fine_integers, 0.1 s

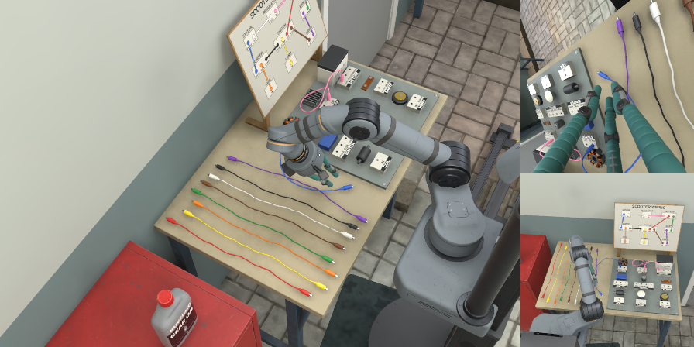R 468 -77 73, -33 -37 -87, -38 89 -24, 24. Base. Camera 2 911 1653, 34 -46 -82, -85 -52 -6
46765,-7729,7313,4636,-26601,4503,2434,0,0,0

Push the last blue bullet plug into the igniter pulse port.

45817,-7699,4913,4594,-26486,4695,2434,3,-6,-4
